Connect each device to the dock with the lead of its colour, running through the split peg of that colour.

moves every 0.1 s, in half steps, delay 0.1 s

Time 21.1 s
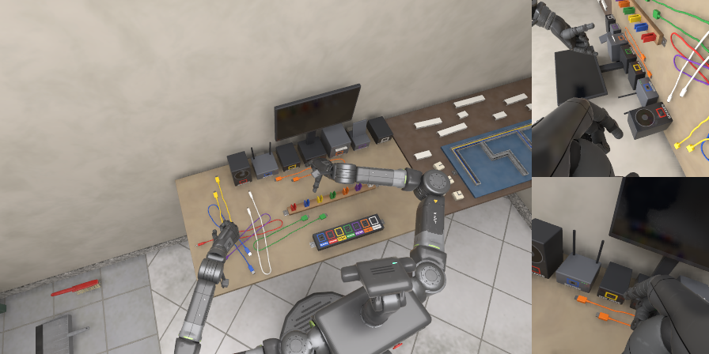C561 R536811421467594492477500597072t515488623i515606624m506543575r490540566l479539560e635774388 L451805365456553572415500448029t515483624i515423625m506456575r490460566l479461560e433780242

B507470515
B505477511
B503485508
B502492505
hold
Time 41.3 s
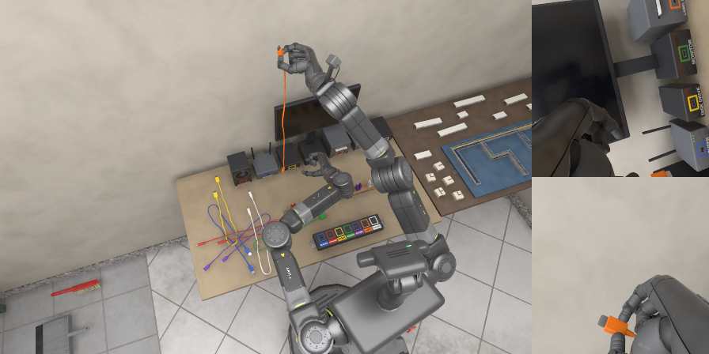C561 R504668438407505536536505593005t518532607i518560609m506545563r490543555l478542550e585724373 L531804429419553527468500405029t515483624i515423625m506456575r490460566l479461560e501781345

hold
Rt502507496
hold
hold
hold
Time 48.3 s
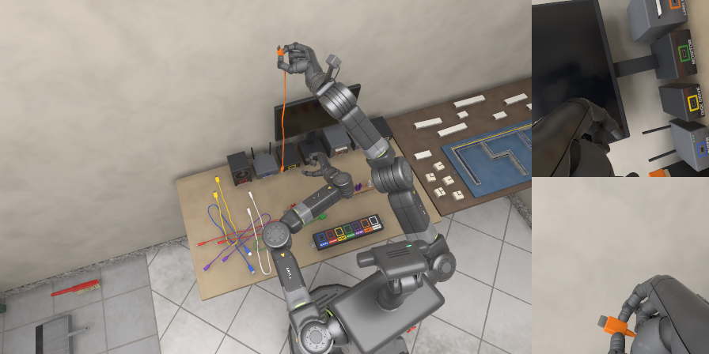C561 R504668438407505536536505593005t518532607i518560609m506545563r490543555l478542550e585724373 L531804429419553527468500405029t515483624i515423625m506456575r490460566l479461560e501781345

hold
hold
hold
hold
hold
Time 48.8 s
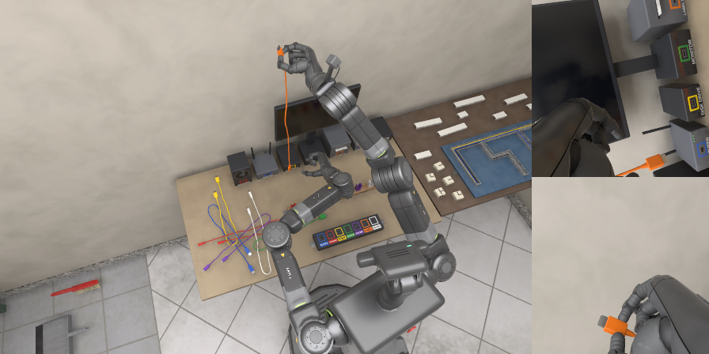C561 R504668438407505536536505593005t518532607i518560609m506545563r490543555l478542550e585724373 L531804429419553527468500405029t515483624i515423625m506456575r490460566l479461560e501781345

hold
hold
hold
hold
hold
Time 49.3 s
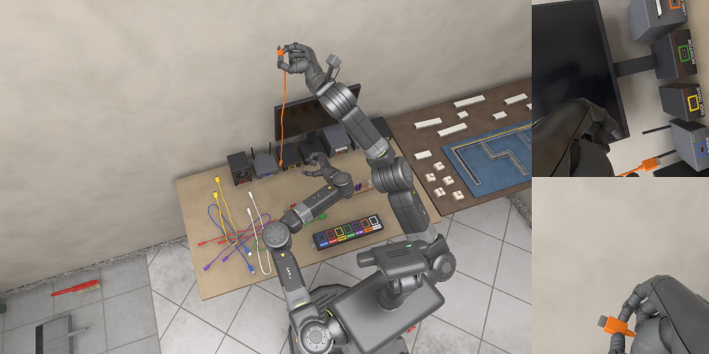C561 R504668438407505536536505593005t518532607i518560609m506545563r490543555l478542550e585724373 L531804429419553527468500405029t515483624i515423625m506456575r490460566l479461560e501781345

hold
hold
hold
hold
Rt501507497
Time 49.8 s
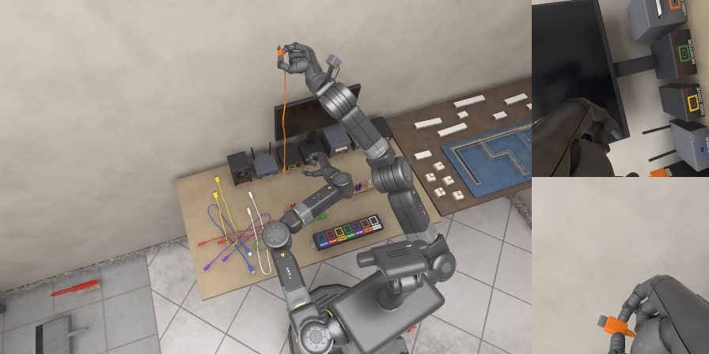C561 R504668438407505536536505593005t518532607i518560609m506545563r490543555l478542550e585724373 L531804429419553527468500405029t515483624i515423625m506456575r490460566l479461560e501781345

hold
hold
hold
hold
hold
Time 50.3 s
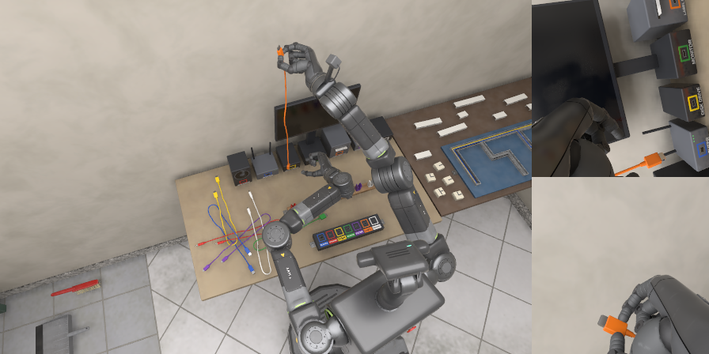C561 R504668438407505536536505593005t518532607i518559609m506545563r490543555l478542550e585724373 L531804429419553527468500405029t515483624i515423625m506456575r490460566l479461560e501781345

hold
hold
hold
hold
hold
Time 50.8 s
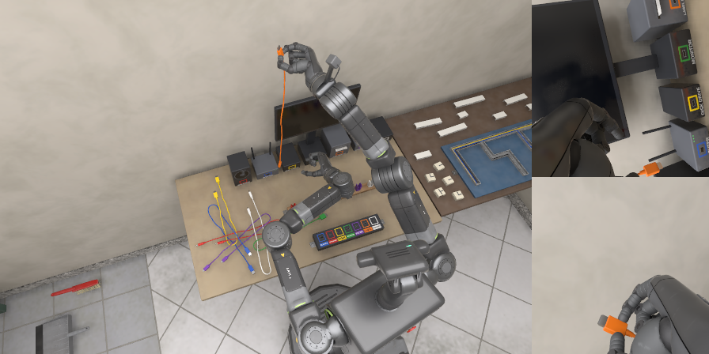C561 R504668438407505536536505593005t518532607i518559609m506545563r490543555l478542550e585724373 L531804429419553527468500405029t515483624i515423625m506456575r490460566l479461560e501781345

hold
hold
hold
hold
hold
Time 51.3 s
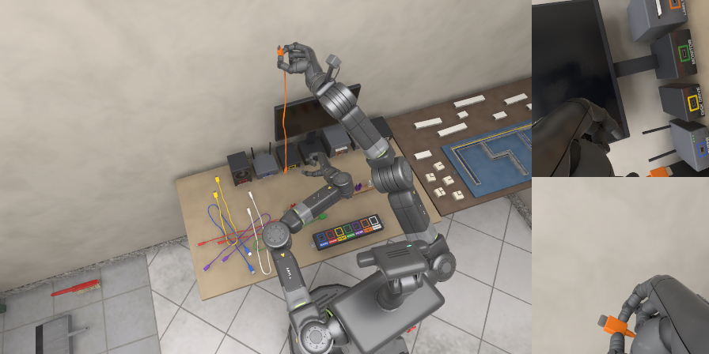C561 R504668438407505536536505593005t518532607i518559609m506545563r490543555l478542550e585724373 L531804429419553527468500405029t515483624i515423625m506456575r490460566l479461560e501781345

hold
hold
hold
hold
hold
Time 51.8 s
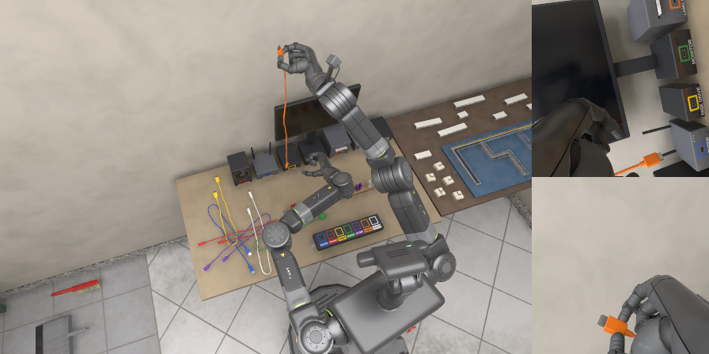C561 R504668438407505536536505593005t518532607i518559609m506545563r490543555l478542550e585724373 L531804429419553527468500405029t515483624i515423625m506456575r490460566l479461560e501781345

hold
hold
hold
hold
hold
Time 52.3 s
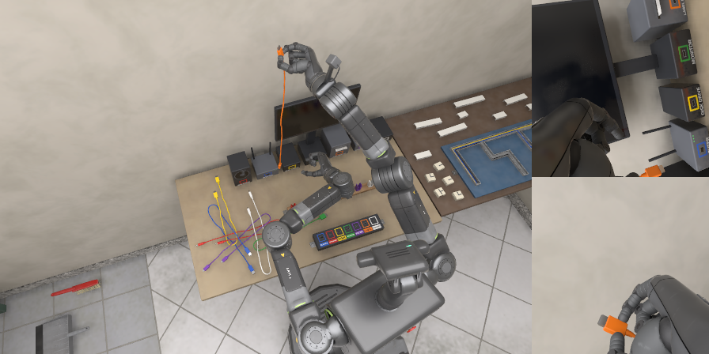C561 R504668438407505536536505593005t518532607i518559609m506545563r490543555l478542550e585724373 L531804429419553527468500405029t515483624i515423625m506456575r490460566l479461560e501781345

hold
Rt502507496
hold
hold
hold
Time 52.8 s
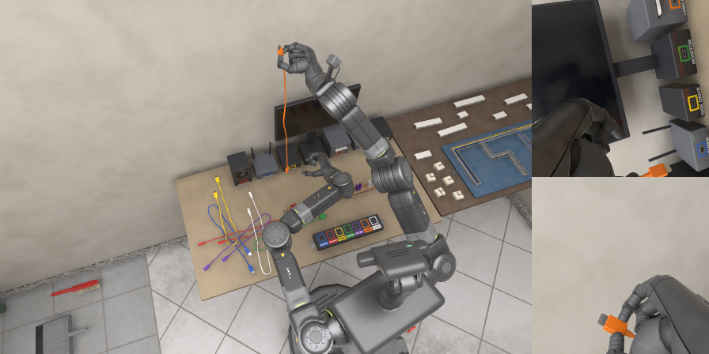C561 R504668438407505536536505593005t519532607i519559608m506545563r490543555l478542550e585724373 L531804429419553527468500405029t515483624i515423625m506456575r490460566l479461560e501781345

hold
hold
hold
hold
hold
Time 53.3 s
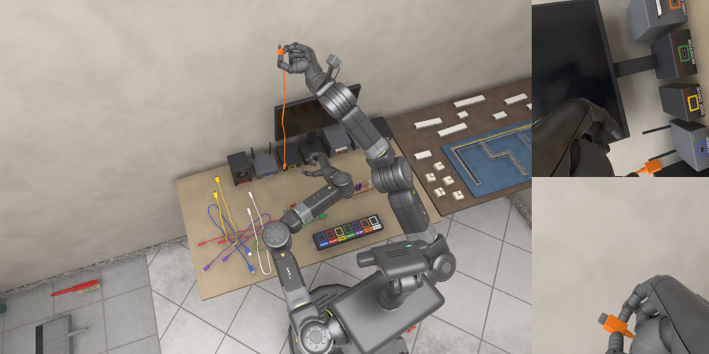C561 R504668438407505536536505593005t520532607i519559608m506545563r490543555l478542550e585724373 L531804429419553527468500405029t515483624i515423625m506456575r490460566l479461560e501781345

hold
hold
hold
hold
hold
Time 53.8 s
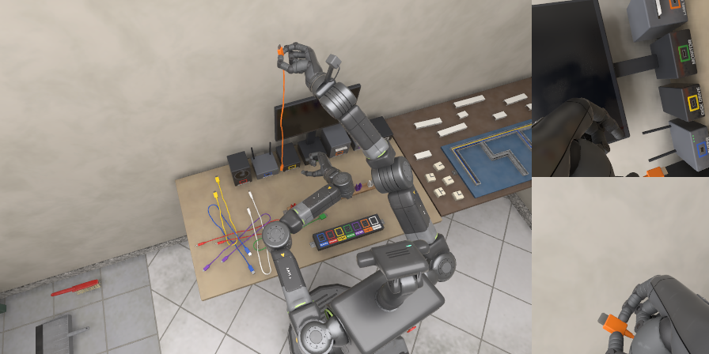C561 R504668438407505536536505593005t520532607i519559608m506545563r490543555l478542550e585724373 L531804429419553527468500405029t515483624i515423625m506456575r490460566l479461560e501781345

hold
hold
hold
hold
hold
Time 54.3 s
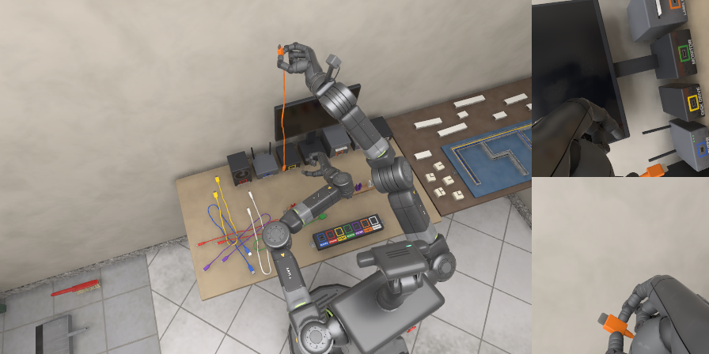C561 R504668438407505536536505593005t520532607i519559608m506545563r490543555l478542550e585724373 L531804429419553527468500405029t515483624i515423625m506456575r490460566l479461560e501781345

hold
hold
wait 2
Rt499507497
hold
hold
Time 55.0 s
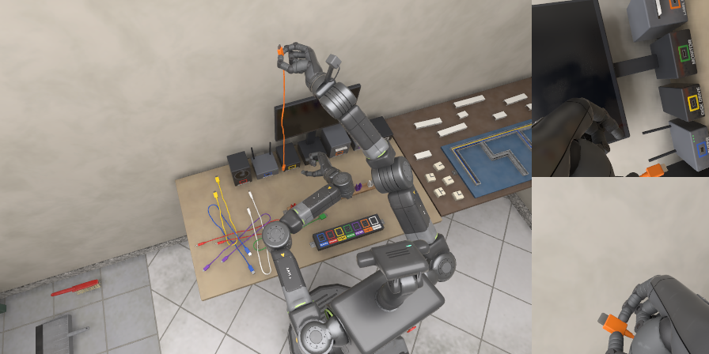C561 R504668438407505536536505593005t520532607i519559608m506545563r490543555l478542550e585724373 L531804429419553527468500405029t515483624i515423625m506456575r490460566l479461560e501781345

hold
hold
hold
hold
hold
